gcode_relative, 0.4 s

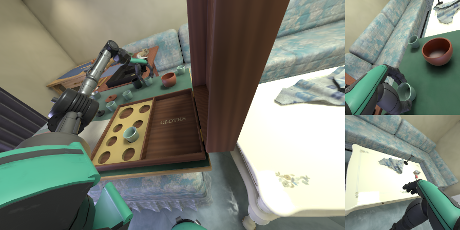R 438 -234 983, 0 0 -100, 100 0 0, 96, tips 15 -12 123, 21 106 124, 4 106 125, -13 107 122, -28 104 102. L 604 645 806, -1 0 -100, -99 12 1, 41, tips 15 -16 124, 24 -71 125, 7 -73 126, -10 -41 57, -22 -41 52. Base. Head 42 25. Camera 250 62 1064, 44 61 -66, 61 -74 -28

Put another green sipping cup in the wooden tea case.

T2 G91 G1 X-1.8 Y-0.9 Z38.9 A0.0 B0.0 C0.0 S25.5
T2 M100 (ring) -0.5 -1.2 -0.5
T2 M100 (little) -0.3 -1.0 -1.2
